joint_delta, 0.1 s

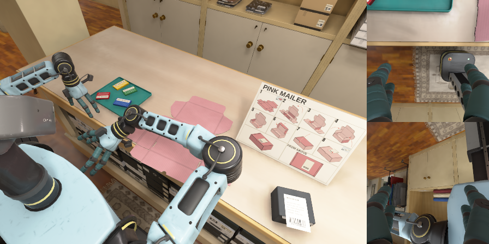R joints 101 11 -100 105 -22 53 10, 201 152 1117, -71 49 -51, -56 -83 -1, 112, tips 19 -66 131, 19 66 131, -19 66 131, -19 -66 131. L joints -41 86 53 118 -88 102 -65, 368 413 1059, 0 0 -100, 0 -100 0, 112, tips 19 66 131, 19 -66 131, -19 -66 131, -19 66 131. Torso joints 736. Base. Camera 78 -310 1701, 55 36 -75, 56 -83 2

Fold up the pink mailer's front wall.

R541476514531311600781500t500500500i500500500m500500500r500500500 L500500500500500501500500 B500500500
